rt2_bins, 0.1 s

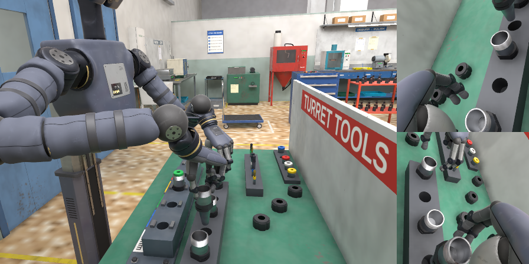R 495 -263 173, 0 0 -100, 49 87 0, 31, tips 15 20 124, 25 66 126, 6 66 125, -10 40 60, -21 40 54. L 478 -28 129, 1 0 -100, -76 64 0, 56, tips 15 -11 124, 24 -82 125, 7 -82 125, -10 -40 66, -21 -39 60. Base. Camera 646 -811 494, -27 92 -29, 96 27 -4

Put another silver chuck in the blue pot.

0 118 135 129 128 128 138 212 128 128 128 128 128 128 128 128 128 128 128 128 128 128 128 128 128 128 128 128 128 106 128 128 128 128 128 128 128 128 128 128 128 128 128 128 128 128 128 128
